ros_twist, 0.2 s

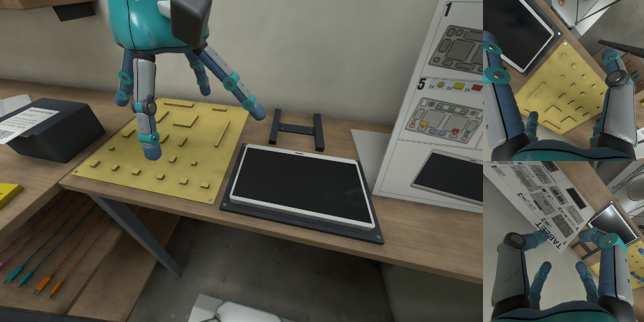R 442 -182 382, 10 -26 -96, 1 97 -26, 60, tips 0 -37 123, 36 0 123, 0 36 123, -36 0 123. L 341 136 135, 0 -1 -100, -100 1 0, 126, tips 0 72 123, 96 0 109, 0 -72 123, -90 0 114. Base. Head 13 46. Camera 156 18 259, 68 16 -72, 22 -97 0

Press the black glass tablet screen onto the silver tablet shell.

finished: true
